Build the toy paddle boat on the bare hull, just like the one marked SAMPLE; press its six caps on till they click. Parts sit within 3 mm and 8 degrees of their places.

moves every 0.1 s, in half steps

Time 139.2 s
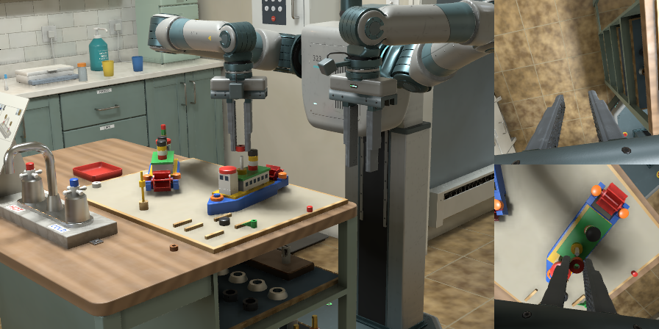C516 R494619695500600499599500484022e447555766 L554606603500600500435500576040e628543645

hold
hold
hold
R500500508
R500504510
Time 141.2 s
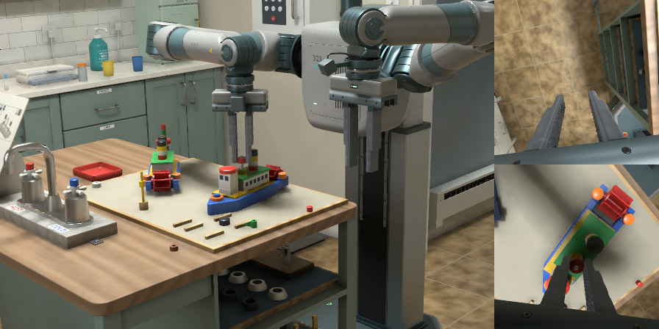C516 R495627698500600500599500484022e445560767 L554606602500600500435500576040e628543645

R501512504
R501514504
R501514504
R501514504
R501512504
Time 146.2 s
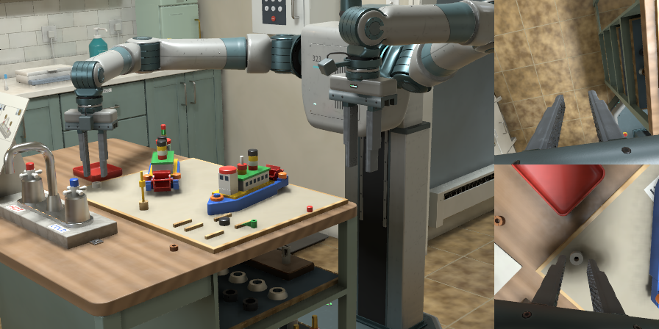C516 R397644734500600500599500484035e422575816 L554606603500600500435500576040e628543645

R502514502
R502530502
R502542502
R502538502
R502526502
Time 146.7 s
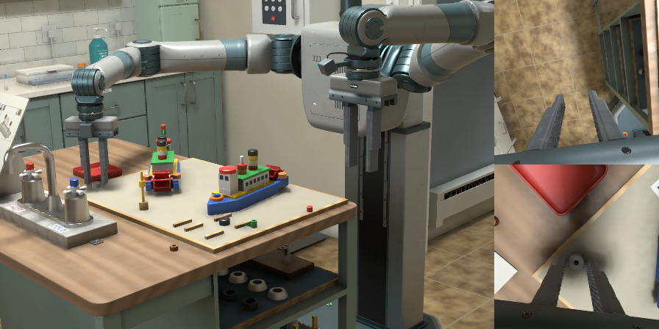C516 R397650734500600500599500484035e422578816 L554606603500600500435500576040e628543645

hold
hold
hold
R502498502500500500465
hold
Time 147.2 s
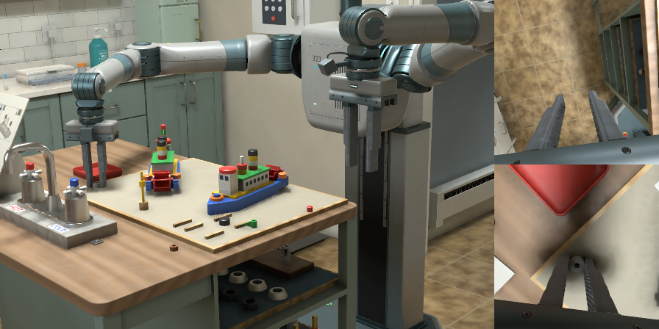C516 R397652734500600500599500484023e422579816 L554606603500600500435500576040e628543645

hold
hold
R502494502
R511474498
R524452493
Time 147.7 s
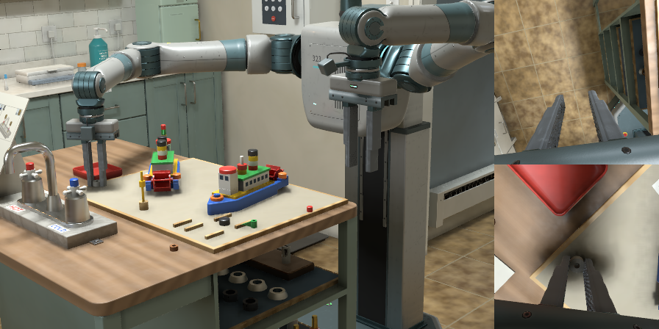C516 R398650734500600500599500484023e422579816 L554606603500600500435500576040e628543645

R558438478
R592436465e506466475
R619440455e508466463
R626444452e511468453
R630450451e513470450
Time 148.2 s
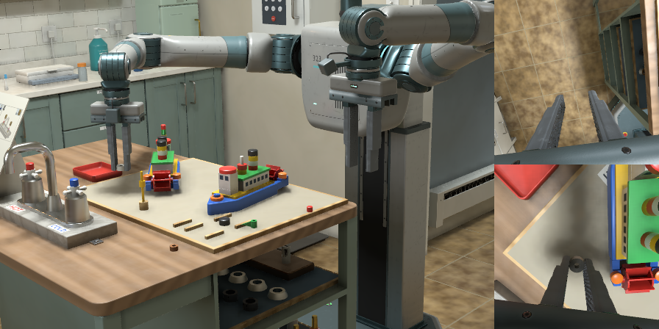C516 R418637726499600500599501484023e423572812 L554606603500600500435500576040e628543645

R630452451
R632458450
R632462450
R634466450
R634466450e533474417
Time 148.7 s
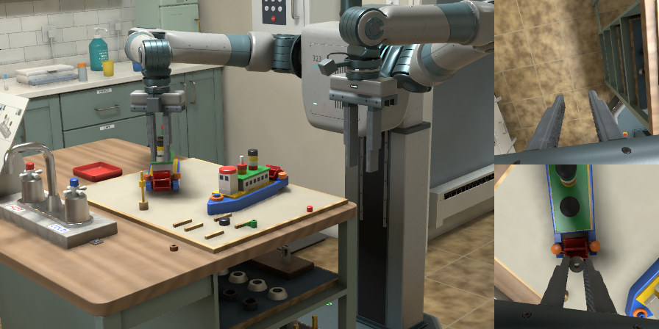C516 R446629714499600500599501484023e427566799 L554606602500600500435500576040e628543645

R635466448
R634466450
R634468450
R632466450
R634468450e559474409
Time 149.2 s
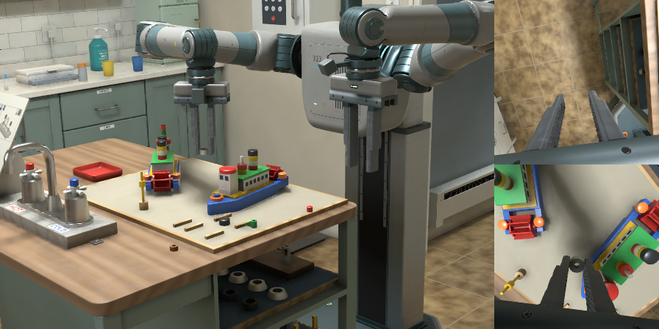C516 R471623704499600500599501484023e436560781 L554606602500600500435500576040e628543645

R630470451e563476412
R614478458e558480425
R587486468
R551492483
hold
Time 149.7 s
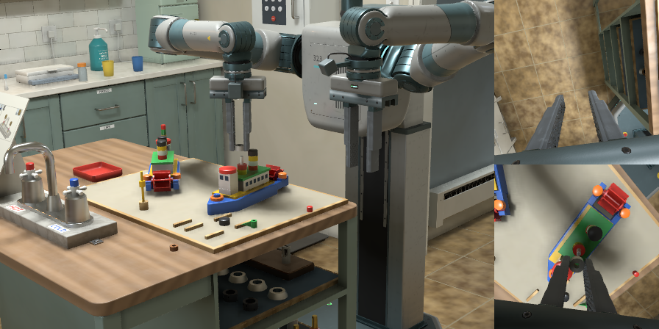C516 R494619695499600500599501484023e447556766 L554606602500600500435500576040e628543645

R506498501
hold
hold
hold
hold
hold
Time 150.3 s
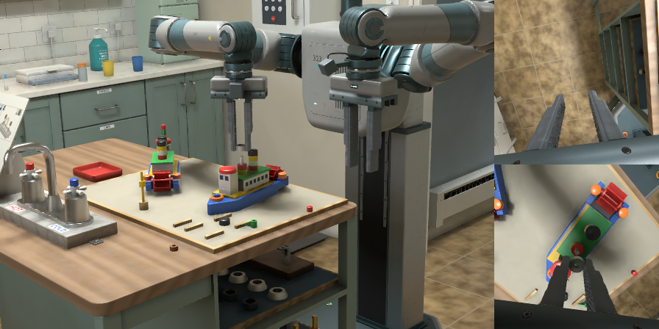C516 R494619695500600500599500484023e448556766 L554606602500600500435500576040e628543645

R499500504
hold
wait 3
R501500506
R502504511
R501508513
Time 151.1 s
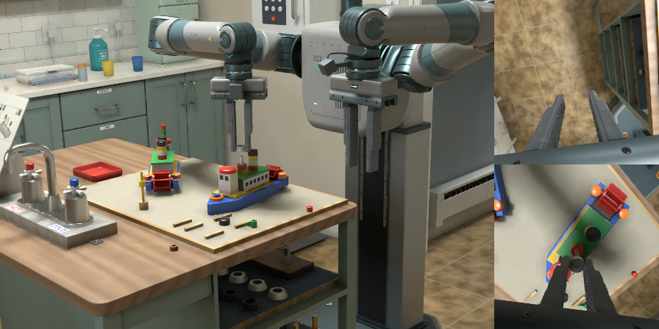C516 R494620695500600500599500484023e447556766 L554606602500600500435500576040e628543645

R501510515
R501508515
R501508515
R502508511
R501512506
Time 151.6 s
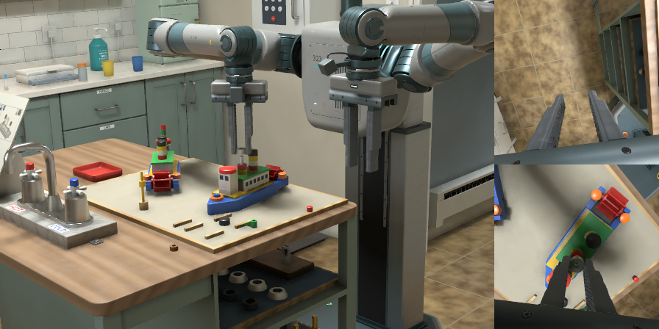C516 R494622697500600500599500484023e446557767 L554606602500600500435500576040e628543645

R501512504
R499514504
R501512504
R499512504
R501514504
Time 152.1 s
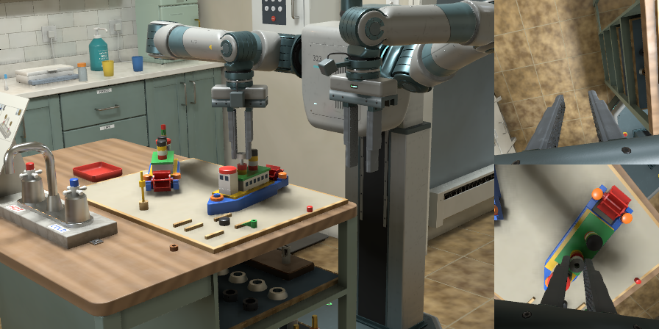C516 R494625697500600500599500484023e445559767 L554606602500600500435500576040e628543645

R499514504
R501514504
R501512504
R501512504
hold
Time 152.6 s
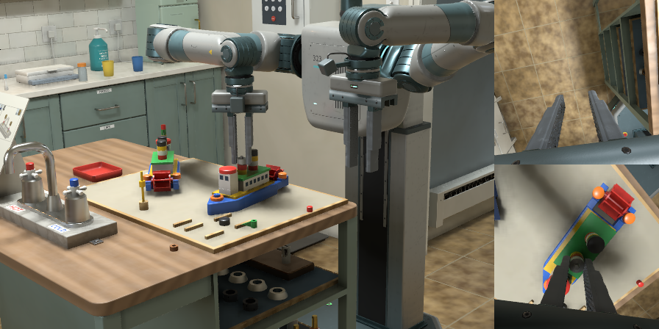C516 R494628697500600500599500484023e445561767 L554606602500600500435500576040e628543645

hold
hold
hold
R499500504500500500513
hold
hold
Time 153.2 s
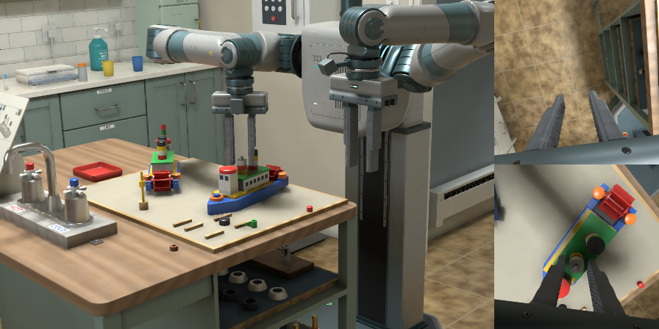C516 R494629698500600500599500484036e445562767 L554606603500600500435500576040e628543645

hold
R502486502
R502460502
R500424500
R499390496e516440500
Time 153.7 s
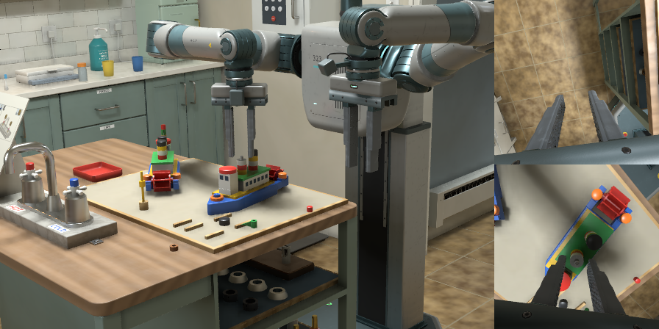C516 R494623697500600500599500484036e445559767 L554606602500600500435500576040e628543645

R494394474500494500500e527442488
R485436431500482500500e544472459
R476492396500474500500e556510433
R470540378500470500500e563540420
R471572383500472502500
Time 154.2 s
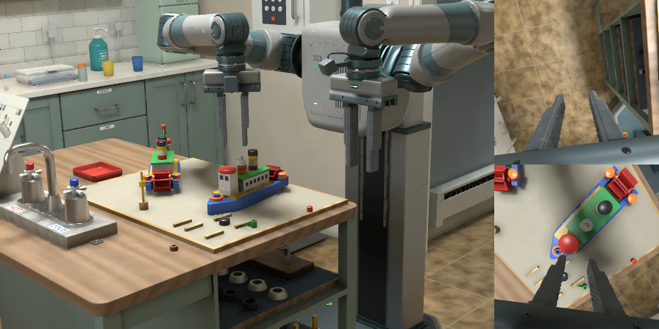C516 R490614680501600501600499499036e454554759 L554606602500600500435500576040e628543645

R474596398498474502500
R479612411498476502500
R479620419498478502500
R482614426498480502500
R483596439497484503500
